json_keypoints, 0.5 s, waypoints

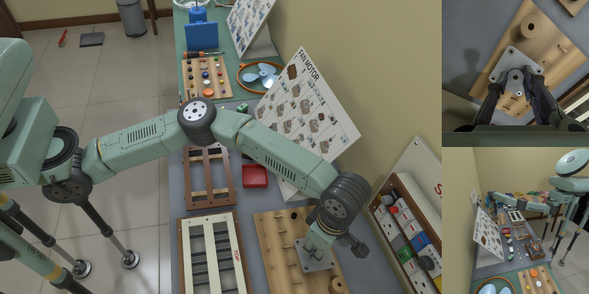R 815 -233 67, 0 0 -100, -82 -58 0, 30. Base. Camera 571 -477 770, 6 66 -75, 99 -14 -4
{"arm": {"points": [815.2, -233.1, 186.6, 835.6, -218.7, 66.5, 794.6, -247.8, 66.6]}, "base": [0.0, 0.0, 0.000]}

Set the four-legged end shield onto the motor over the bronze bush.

{"arm": {"points": [815.9, -232.4, 186.1, 832.6, -220.5, 66.0, 798.4, -245.3, 66.2]}, "base": [-0.1, 0.3, 0.000]}
